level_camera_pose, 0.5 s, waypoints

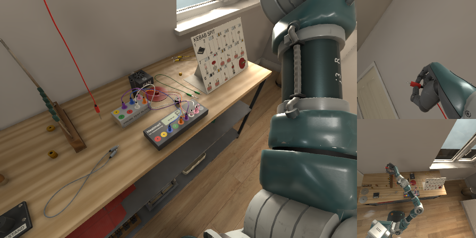R -285 -187 391, -93 0 -36, -30 -52 80, 2, tips 18 34 106, 19 57 107, 7 45 62, -11 43 56, -22 42 51. Base. Camera 600, 0 76 66, 100 0 0
R429453348407500464470448580002t500500500i500500500m500500500r500500500l500500500 B500500500

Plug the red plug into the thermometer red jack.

R429453348407500464470448580000t500504498i501495498l501499500 B471596520
